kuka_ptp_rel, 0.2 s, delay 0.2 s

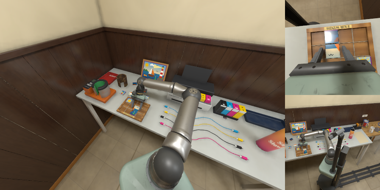R joints 58 82 84 100 -53 84 -95, 489 -7 32, -34 36 -87, 73 68 0, 63. Torso joints 525. Base. Head -21 45. Camera 8 121 679, 66 -25 -71, -36 -93 0

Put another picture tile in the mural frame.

PTP_REL {A1 0.85, A2 -1.51, A3 0.83, A4 -2.80, A5 2.25, A6 -0.51, A7 2.94}
